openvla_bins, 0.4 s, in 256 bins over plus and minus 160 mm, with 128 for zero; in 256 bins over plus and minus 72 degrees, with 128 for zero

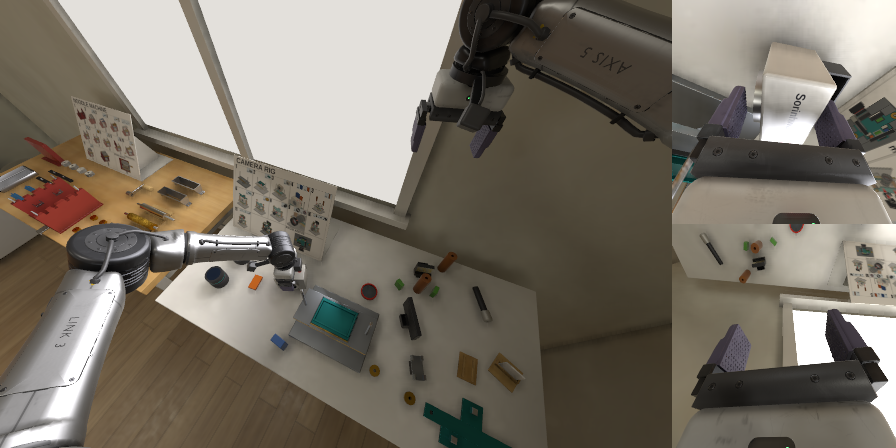R 193 -142 393, 0 60 80, -99 -13 9, 94. L -155 171 757, 0 60 80, 3 -80 60, 84. Base. Camera 777, 0 -60 -80

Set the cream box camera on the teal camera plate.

128 128 128 128 128 128 255 128 128 128 128 128 128 120 128 128 128
